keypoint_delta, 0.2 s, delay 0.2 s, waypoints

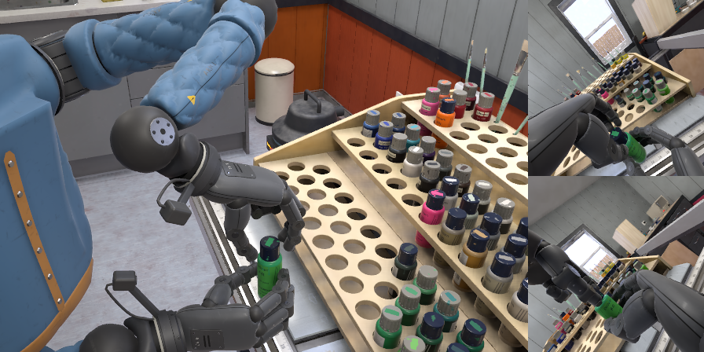R 3 491 514, 52 1 85, 85 -5 -52, 26, tips 17 25 123, 25 68 124, 6 67 125, -14 66 121. L 5 438 519, 16 99 6, -93 17 -33, 33, tips 17 -22 123, 26 -71 124, 6 -71 124, -13 -41 67. Camera 1510, 0 54 84, 100 0 0

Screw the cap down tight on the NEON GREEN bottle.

R500499500509499494486500509t504538484i498481494m500485494r500495498 L501499501507499503493502498t501493499i500503500m500503500r500500499
